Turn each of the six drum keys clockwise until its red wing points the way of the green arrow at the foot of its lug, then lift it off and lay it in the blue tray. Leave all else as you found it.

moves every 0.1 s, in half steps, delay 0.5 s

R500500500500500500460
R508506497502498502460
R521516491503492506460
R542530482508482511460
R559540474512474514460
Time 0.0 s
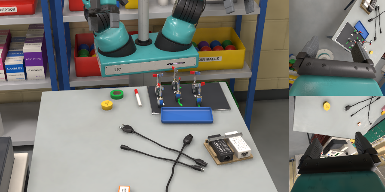C532 R465682655506586450579465449094 L594680690515580442417479449094

R576552467517462520463
R586560464519450524500
R591564461524444525500
R592564463525440523500
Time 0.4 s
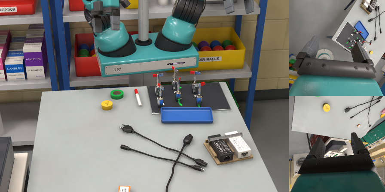C532 R469686653505588453583471453064 L594680690515580442417479448094

R594566463527436520500
R592564463527436516500
R586570464524440513500
R574576469521446509500
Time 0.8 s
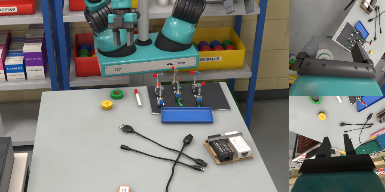C532 R487698645503595469598491483028 L594680690516580442417479448094

R555578478519458503500
R533574487512472502500
R513560494506484501500
R504542497
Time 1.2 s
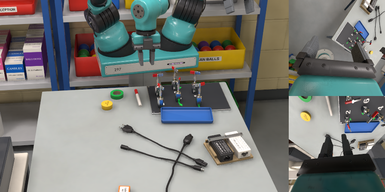C532 R507713637500599490596503529027 L594680690516580442417479448094

R500524498
hold
hold
hold
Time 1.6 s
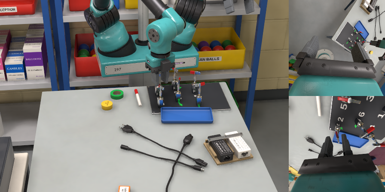C532 R516729634499600500586501551027 L594680690515580442417479448094

hold
R500500500500498500486
R502498500500498498472
hold
hold
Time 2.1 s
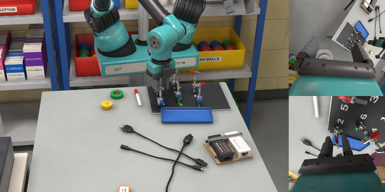C532 R516732633499600500586501551027 L594680690515580442417479448094

hold
R500500500500504500500
R500500500500528500500
R500500500502556500500
R500500500502578500500
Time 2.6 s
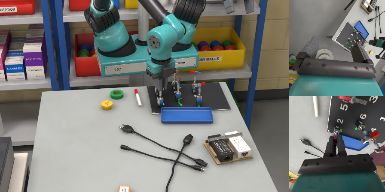C532 R516732633500600500585500552006 L594680690515580442417479448094

R500500502500592500500
R500500502500596500500
R500500502502598500500
R500500502502596500500
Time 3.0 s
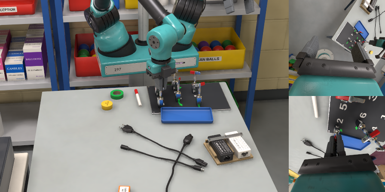C532 R516732633500600500592500539006 L594680690515580442417479448094

R500500502502596500500
R500500502502596500500
R500500502502598500500
R500500502502598500500
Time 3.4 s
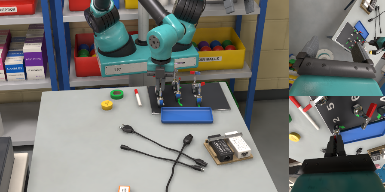C532 R516732633500600500596500472006 L594680690515580442417479448094

R500500502502596500500
R500500502502598500500
R500500502500596498500
R500500502500586498500
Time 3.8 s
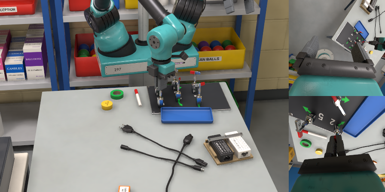C532 R516732633500600500553500415006 L594680690515580442417479448094

R500500502502570500500
R500500502502542500500
hold
hold
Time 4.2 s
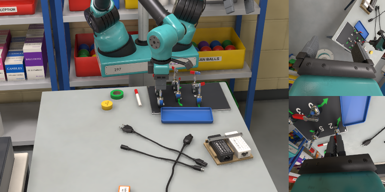C532 R516732633499600500483500401006 L594680690515580442417479448094

hold
R500492502
R500482502
R500466502
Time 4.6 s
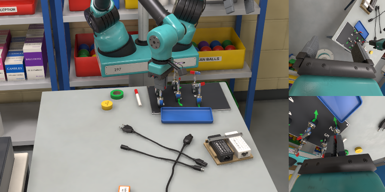C532 R516732633499600500444500417006 L594680690515580442417479448094

R502460498500504498500
R507480481500524486500
R513500464500546474500
R514518460504558469500
R515526464507562467500
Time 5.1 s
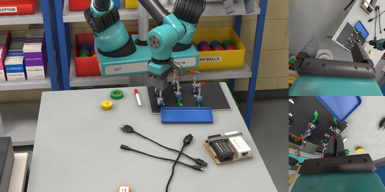C532 R516729633500600500444500417006 L594680690515580442417479448094

R514532468509560464500
R512532472513560464500
R511536476517558465500
R509540480521556465500
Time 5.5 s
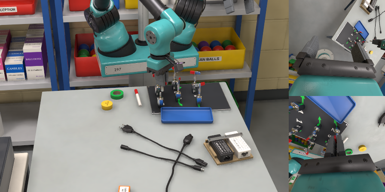C532 R518726628512599499426509433006 L594680690515580442417479448094

R508544483523554464500
R506546485524546468500
R505540491517528479500
R501528496507512489500
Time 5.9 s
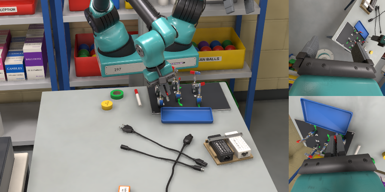C532 R521733622536593496410534474006 L594680690515580442417479449094

R500514498501504496500
hold
hold
hold
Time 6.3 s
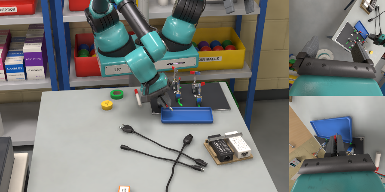C532 R523743618556583494418556514006 L594680690515580442417479449094

R500500500500500500510
hold
hold
hold
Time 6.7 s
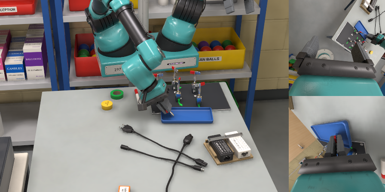C532 R523746618558581494421558518006 L594680690515580442417479448094

R496492501
R490478503498498502500
R495466509491484507512
R509458519478464515500
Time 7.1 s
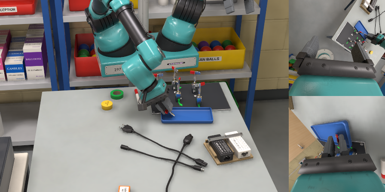C532 R523746618558581494421558518016 L594680690515580442417479448094

R521458523469448521500
R532468524467440525500
R535478521467436527500
R535482521469434525500
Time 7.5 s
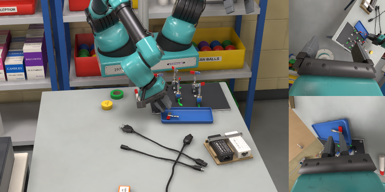C532 R522742619557582494419557512016 L594680690515580442417479449094

R533486520473432524500
R535486519475430526500
R535484519479430525500
R533484518483430523500
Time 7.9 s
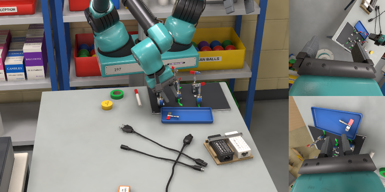C532 R528734624544590495416539463028 L594680690515580443417479448094

R533486518485430522500
R535486519487428522500
R537486521491428521500
R542488522493426523500
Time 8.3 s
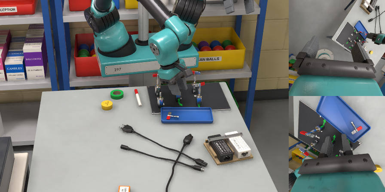C532 R535731628528596497443514419028 L594680690515580443417479448094

R544496524495432521500
R544510524498444516500
R533522518500462512500
R518528510501482506500
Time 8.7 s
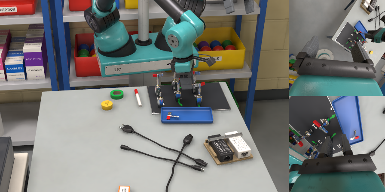C532 R543727632513599499493500400028 L594680690515580443417479448094

R504522501
hold
R500502500
hold
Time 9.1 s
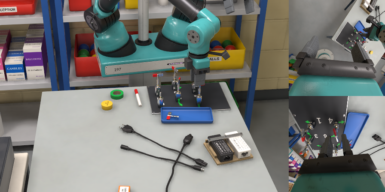C532 R551729637500600500535500406028 L594680690515580443417479448094

hold
R500500498500502500486
R500498498500502500472
hold
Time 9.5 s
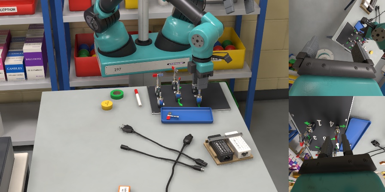C532 R552732637499600501537501407028 L594680690515580442417479448094

hold
hold
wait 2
R500500500500506500500
R500500500500532500500
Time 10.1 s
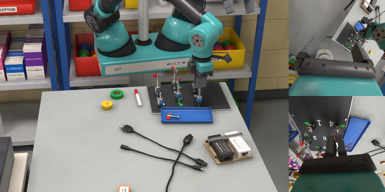C532 R552731637499600501536501407006 L594680690515580442417479448094

R500500500500562500500
R500500500500586500500
R500500500500600500500
R500500500500604500500
R500500500500604500500
